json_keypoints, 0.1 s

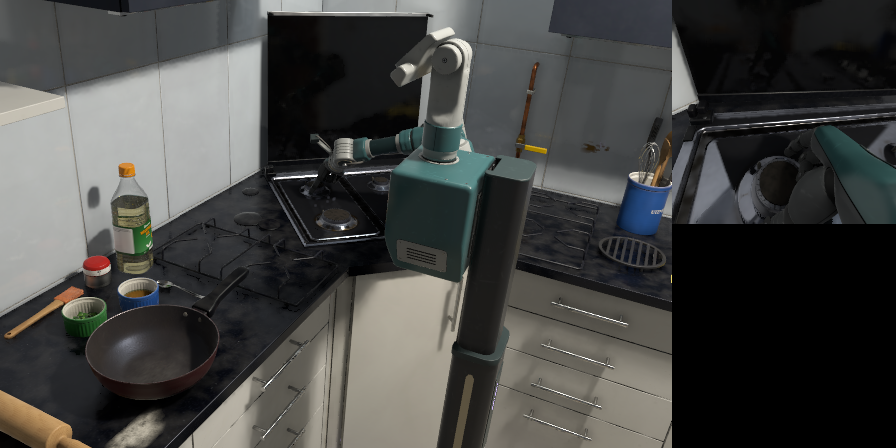R 590 -560 923, 48 11 -87, 23 -97 0, 59, tips 16 -5 125, 15 94 126, 7 44 68, -10 40 60, -22 40 54. Base. Camera -250 1185 1751, 36 -82 -45, -90 -42 6
{"arm": {"points": [532.5, -573.1, 1028.0, 580.8, -521.2, 923.4, 599.1, -598.3, 923.6], "thumb": [15.6, -5.0, 124.7], "index": [15.5, 94.5, 125.8], "middle": [6.5, 44.1, 67.8], "ring": [-10.0, 40.1, 60.3], "little": [-21.6, 40.1, 53.8]}, "base": [0.0, 0.0, 0.000]}

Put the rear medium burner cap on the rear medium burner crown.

{"arm": {"points": [532.3, -573.4, 1030.9, 581.1, -523.0, 926.3, 598.7, -597.3, 926.6], "thumb": [15.0, -1.6, 124.7], "index": [15.5, 95.2, 125.7], "middle": [6.5, 43.6, 73.3], "ring": [-10.1, 40.3, 61.7], "little": [-21.2, 39.3, 58.5]}, "base": [-0.1, -0.1, -0.001]}
